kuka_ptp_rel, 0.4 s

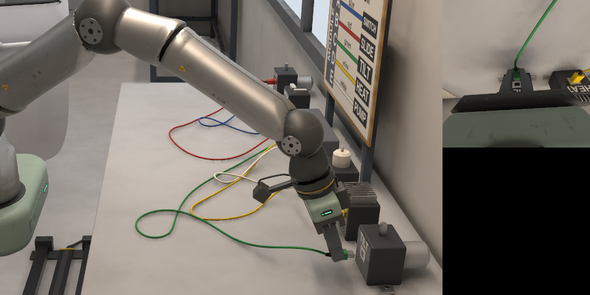R joints 29 49 5 70 7 43 -32, 693 -289 48, 34 0 -94, -1 100 -1, 16. Torso joints 487. Base. Camera 411 -1258 643, 8 92 -39, 100 -8 3

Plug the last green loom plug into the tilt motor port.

PTP_REL {A1 -0.73, A2 1.18, A3 -0.46, A4 -2.53, A5 -0.15, A6 1.19, A7 1.11}
GRIP(0.0)
